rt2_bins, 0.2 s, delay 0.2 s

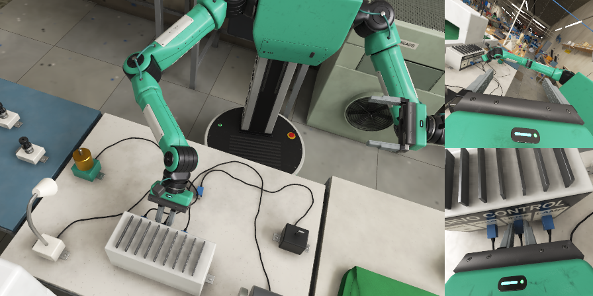R 811 -348 60, 62 -14 -78, -22 -98 0, 20. L 587 150 374, -6 -100 -8, -94 3 35, 110. Camera 1195 -249 993, -59 4 -80, -9 99 11

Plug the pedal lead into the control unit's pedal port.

0 119 131 137 128 128 129 177 128 128 128 128 128 128 0
